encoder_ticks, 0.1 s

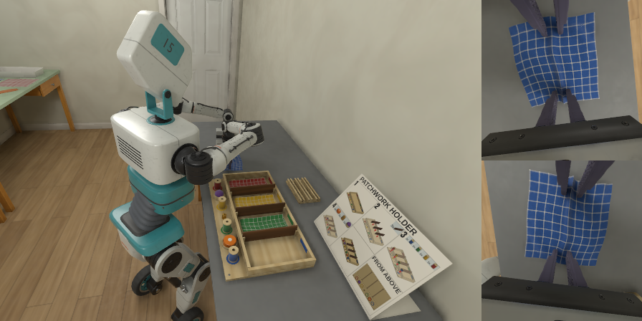R joints 94 -1 -111 69 102 -71 21, 486 43 1, 0 0 -100, 73 -68 0, 22. L joints 88 19 -103 59 96 -78 -93, 588 152 1, 0 0 -100, -73 68 0, 22. Torso joints 324. Base. Camera -384 -773 803, 65 54 -53, 67 -74 7
3116,2034,783,2834,3205,1235,2283,22,3050,2264,879,2717,3135,1166,985,22,324,0,0,2048

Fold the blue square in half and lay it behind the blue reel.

3112,2033,782,2832,3203,1237,2282,18,3049,2265,878,2718,3134,1168,985,18,324,0,0,2048
